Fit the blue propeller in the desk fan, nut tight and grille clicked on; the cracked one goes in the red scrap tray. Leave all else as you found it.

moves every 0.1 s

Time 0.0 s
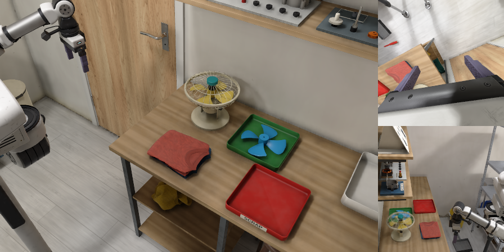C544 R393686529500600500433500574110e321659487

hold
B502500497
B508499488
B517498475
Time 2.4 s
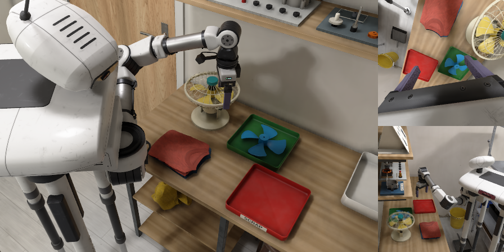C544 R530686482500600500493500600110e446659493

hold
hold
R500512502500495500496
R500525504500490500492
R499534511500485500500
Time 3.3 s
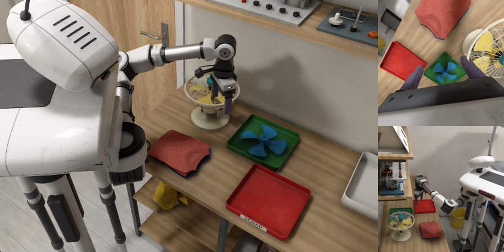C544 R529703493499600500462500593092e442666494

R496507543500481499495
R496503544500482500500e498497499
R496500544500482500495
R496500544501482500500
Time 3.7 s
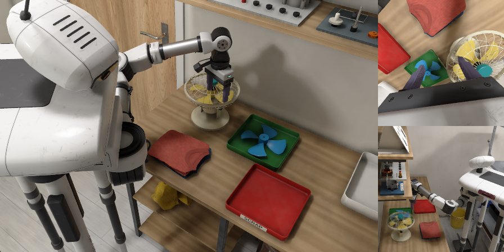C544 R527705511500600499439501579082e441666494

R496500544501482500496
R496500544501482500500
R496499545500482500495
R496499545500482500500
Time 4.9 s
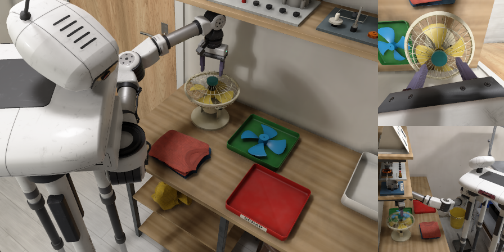C544 R523705545499600500409499542070e450666495

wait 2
R502509500500499499493
R504518500500499499488
R504523500
R503521499
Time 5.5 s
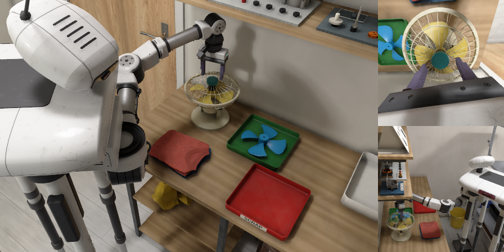C544 R524710545500600500409500541070e450669496

R501517499
R500511500
R500505500
hold
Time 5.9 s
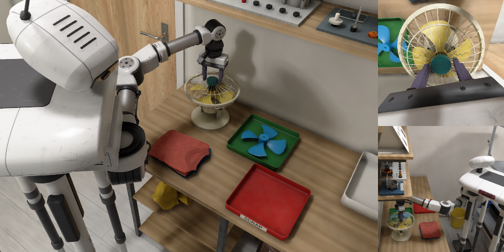C544 R524716545500600500409500541058e449671497

hold
R500500500500500500460
R500500500500500500460
R500500500500500500460
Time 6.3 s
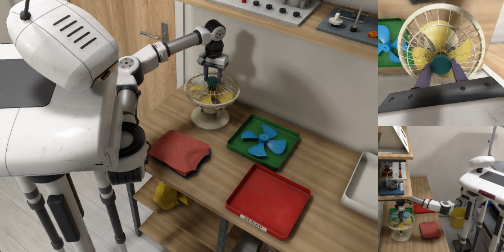C544 R524716545500600500409500541046e449671497

R500500500500500500490
R500500500500500500490
R500500500500500500490
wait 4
R500480500
R500463500
R500465499
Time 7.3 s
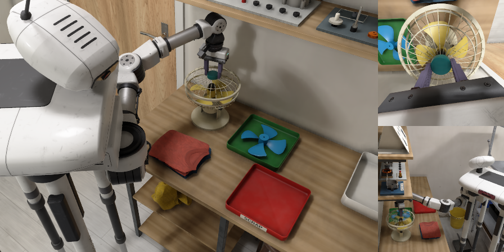C544 R524707545501600500409500541045e450668496

R499486499
R500499501
hold
R501500498
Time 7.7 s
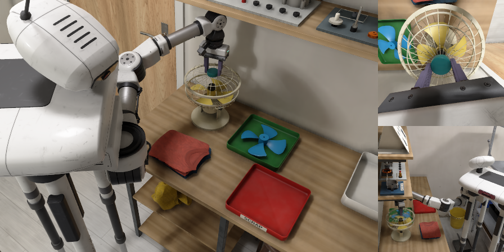C544 R524706545500600500409500541045e451666496

R509500485
R518500471
R526501459
R530501453499501500500
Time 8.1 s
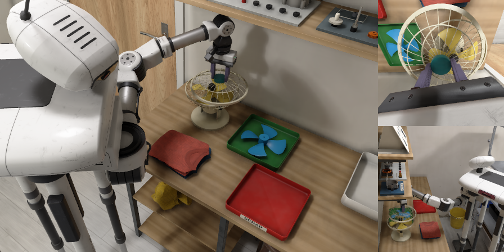C544 R532706532500600501409500541045e451666495

R532501450
R532501450
R531501450
R531501450
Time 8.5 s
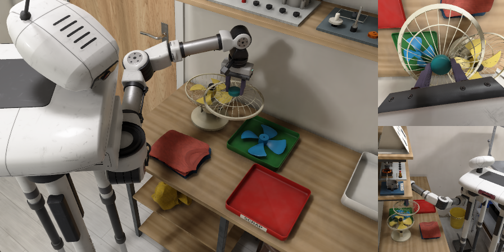C544 R546706512500600500409500541045e458665495

R532500450
R532500450
R531501450
R531501451
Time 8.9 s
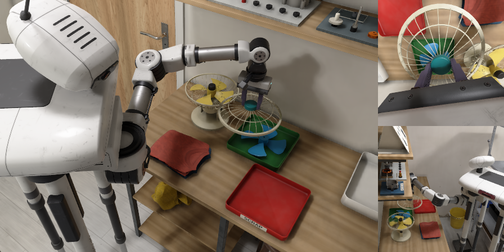C544 R559707492500600500409500541045e468663494

R532501451
R532501450
R531501450
R531501451
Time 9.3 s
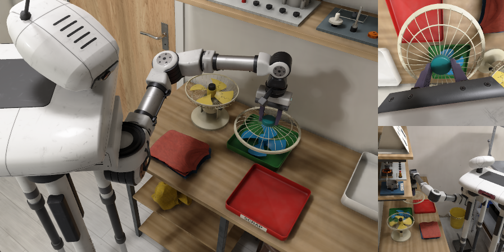C544 R573707472500600500409500541045e483662490

R532500451
R532500450
R531500450500500500500
R531501451
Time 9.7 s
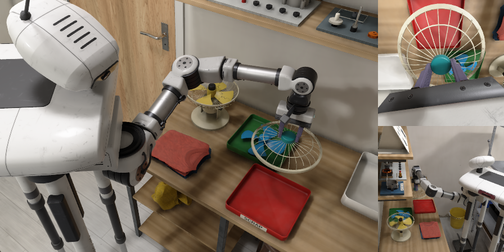C544 R586708452500600500409500541045e499661482

R532501451
R532501450499500500500
R531501450
R531501451
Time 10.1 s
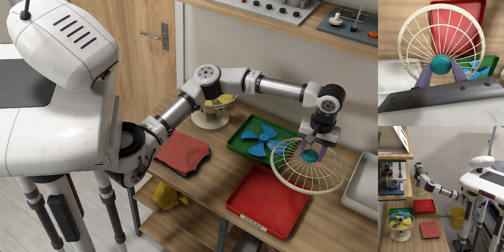C544 R599708431499600500409500541045e516662470

R532502451
R532504451
R531509451
R530515453
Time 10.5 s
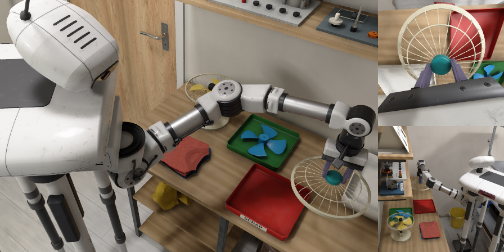C544 R613711411499600500409499541045e530664452

R528524457
R525533461
R522542468
R517549475
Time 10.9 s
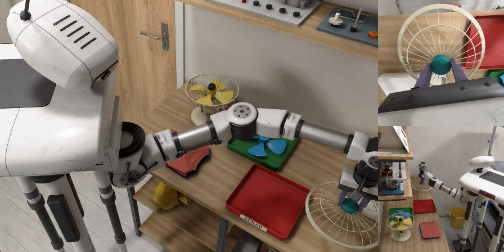C544 R623726396499600500409499541045e540671435

R513554483
R509556488
R505553493
R502547497
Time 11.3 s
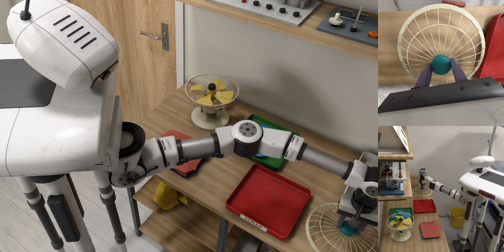C544 R626748392500600500409500541045e544683429

R501535500
R500523500
R500514500
R500510500
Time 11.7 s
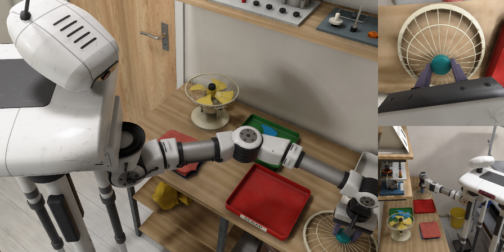C544 R626757392500600500409500541045e544689428

R500505500
R500501500
hold
hold
R500501500500499500514
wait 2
